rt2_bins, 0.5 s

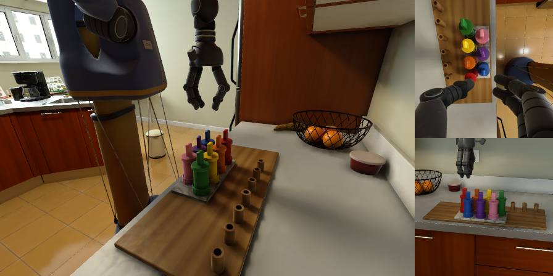R 518 -464 244, 0 -1 -100, -92 40 -1, 39, tips 0 -32 176, 15 30 178, -15 30 178. Base. Camera 617 -1074 365, -15 92 -37, 99 15 -2

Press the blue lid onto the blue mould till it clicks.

1 128 128 128 128 128 128 189 128 128 128 128 128 128 128 128 128 128 128 128
